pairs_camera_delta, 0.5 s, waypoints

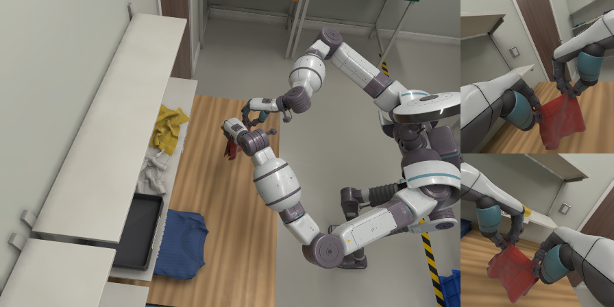R 84 -135 1514, -36 57 74, -85 -53 -1, 0, tips 23 51 152, 30 71 154, 6 70 154. L 14 -70 1461, -9 32 94, 60 77 -20, 0, tips 21 -52 151, 29 -72 154, 6 -70 153. Base. Camera 2194, 7 -58 -81

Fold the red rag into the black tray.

R: position x=+1 y=-27 z=-43 rotation rx=+1.7 ry=-9.4 rz=-6.8 thumb thumb_x=+1 thumb_y=+20 thumb_z=-8 index index_x=+0 index_y=-15 index_z=-6 middle middle_x=+1 middle_y=-8 middle_z=-4 | L: position x=+19 y=-14 z=-49 rotation rx=+3.6 ry=-8.8 rz=-7.1 thumb thumb_x=+3 thumb_y=-16 thumb_z=-6 index index_x=+0 index_y=+16 index_z=-6 middle middle_x=+0 middle_y=+4 middle_z=-2 | base forward=+0 left=+0 turn_left=+0.0
